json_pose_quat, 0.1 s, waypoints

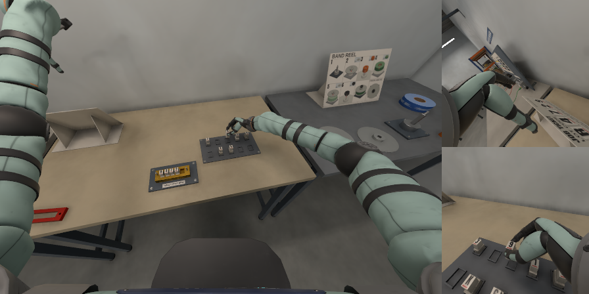R 613 -32 933, -15 68 -72, 98 21 0, 6, tips 13 25 104, 14 50 105, 6 36 59. L 615 580 1231, 19 29 -94, -6 -95 -31, 81, tips 13 10 103, 18 -89 104, 3 -89 105. Base. Head 0 47. Camera 109 1 1428, 64 0 -77, 0 -100 0
{"right": {"position": [0.613, -0.032, 0.933], "rotation": [0.290, -0.582, -0.723, -0.235], "gripper": 0.006, "thumb": [0.013, 0.025, 0.104], "index": [0.014, 0.050, 0.105], "middle": [0.006, 0.036, 0.059]}, "left": {"position": [0.615, 0.580, 1.231], "rotation": [0.152, -0.984, 0.042, -0.089], "gripper": 0.081, "thumb": [0.013, 0.010, 0.103], "index": [0.018, -0.089, 0.104], "middle": [0.003, -0.089, 0.105]}, "base": [0.000, 0.000, 0.000], "head": [0.002, 0.812]}

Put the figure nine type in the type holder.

{"right": {"position": [0.607, -0.025, 0.947], "rotation": [0.290, -0.583, -0.722, -0.234], "gripper": 0.000, "thumb": [0.014, 0.036, 0.101], "index": [0.015, 0.039, 0.102], "middle": [0.006, 0.036, 0.057]}, "base": [0.001, 0.000, 0.000], "head": [0.013, 0.802]}
